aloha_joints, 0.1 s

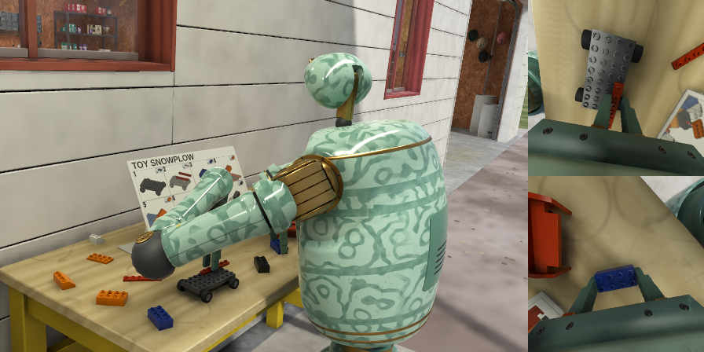R joints 82 46 -91 133 113 -119 -104, 346 -191 18, -10 -14 -99, -78 62 -1, 63. L joints 69 32 -69 127 119 -138 40, 393 108 50, 1 0 -100, 99 -14 1, 18. Torso joints 214. Base. Camera -250 1097 590, 44 -86 -25, -88 -47 8
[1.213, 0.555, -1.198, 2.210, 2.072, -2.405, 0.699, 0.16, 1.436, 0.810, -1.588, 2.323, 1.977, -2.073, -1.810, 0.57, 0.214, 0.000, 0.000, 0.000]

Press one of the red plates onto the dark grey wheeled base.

[1.212, 0.553, -1.200, 2.207, 2.072, -2.404, 0.697, 0.22, 1.434, 0.810, -1.588, 2.321, 1.975, -2.072, -1.812, 0.45, 0.214, 0.000, 0.000, 0.000]
